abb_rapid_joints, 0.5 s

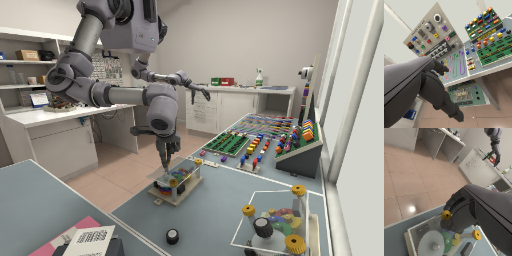R joints -11 35 101 71 -93 -99, 285 -358 87, 1 0 -100, -27 96 -1, 23, tips 15 29 124, 22 66 125, 5 66 125, -11 40 67, -27 38 59. L joints -46 20 133 -4 -36 23, 290 320 190, 24 0 -97, -97 0 -24, 96, tips 15 12 123, 26 -105 124, 5 -106 125, -16 -106 122, -40 -102 103. Torso joints 575. Base. Camera 504 -867 391, -22 92 -31, 97 22 -1
T_ROB_R: MoveAbsJ [-11.4,35.2,101.4,70.6,-93.4,-98.8], vmax, fine, tool0;
T_ROB_R: g_MoveTo 22.6;
T_ROB_R: Set_thumb [15.1,28.6,124.5];
T_ROB_R: Set_index [22.2,66.1,125.2];
T_ROB_R: Set_middle [5.0,66.4,125.1];
T_ROB_R: Set_ring [-11.3,40.0,66.6];
T_ROB_R: Set_little [-27.1,37.8,59.2];
T_ROB_L: MoveAbsJ [-46.3,20.2,132.6,-4.2,-35.9,23.2], vmax, fine, tool0;
T_ROB_L: g_MoveTo 96.0;
T_ROB_L: Set_thumb [15.0,12.0,123.1];
T_ROB_L: Set_index [25.9,-105.4,124.4];
T_ROB_L: Set_middle [5.0,-106.2,125.3];
T_ROB_L: Set_ring [-16.1,-106.3,121.7];
T_ROB_L: Set_little [-39.7,-102.0,103.2];
Set_torso [575.0];
Set_base [0.0,0.0,0.0];

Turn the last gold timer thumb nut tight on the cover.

T_ROB_R: MoveAbsJ [-13.4,37.2,102.3,73.1,-88.2,-93.1], vmax, fine, tool0;
T_ROB_R: g_MoveTo 4.2;
T_ROB_R: Set_thumb [15.8,43.5,120.1];
T_ROB_R: Set_index [22.0,59.4,123.7];
T_ROB_R: Set_middle [5.0,59.5,122.6];
T_ROB_R: Set_ring [-11.3,40.0,63.6];
T_ROB_R: Set_little [-27.1,37.8,56.2];
T_ROB_L: MoveAbsJ [-46.3,20.4,132.6,-4.1,-35.9,23.3], vmax, fine, tool0;
Set_base [0.1,-0.1,0.0];
